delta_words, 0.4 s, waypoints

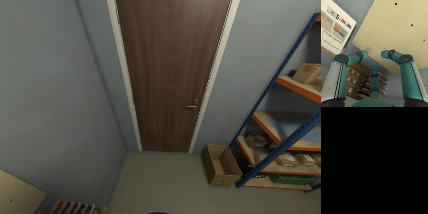R -445 499 -192, -93 37 1, -5 -16 99, 37, tips 0 -27 152, 23 14 152, -23 13 152. Base. Head -3 36. Camera 943, 0 59 80, 100 0 0

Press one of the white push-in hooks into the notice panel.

R down 34 open 1t500500500i500500500m500500500 B500500500
